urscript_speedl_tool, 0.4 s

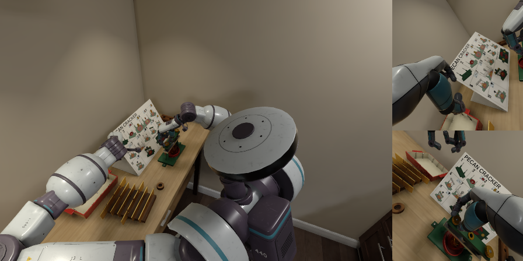R -127 851 931, -1 100 2, -99 -2 10, 0, tips 4 44 153, 40 71 154, 9 56 87. L -356 778 778, -20 94 27, 32 32 -89, 23, tips 24 -28 133, 25 -89 136, 9 -54 93. Base. Camera 1011, 4 63 78, 100 -6 0

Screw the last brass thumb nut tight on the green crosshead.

speedl(in_tool([0.000, 0.000, 0.000, 0.00, 0.00, 0.00]), a=5) # right
rq_move(255) # right
set_thumb([0.018, -0.002, 0.000]) # right
set_index([-0.008, -0.002, -0.001]) # right
set_middle([0.000, 0.000, 0.000]) # right
speedl(in_tool([0.000, 0.000, 0.000, 0.00, 0.00, 0.00]), a=5) # left
rq_move(206) # left
set_thumb([0.000, 0.000, 0.000]) # left
set_index([0.000, 0.000, 0.000]) # left
set_middle([0.000, 0.000, 0.000]) # left
set_base([0.000, 0.000, 0.000])
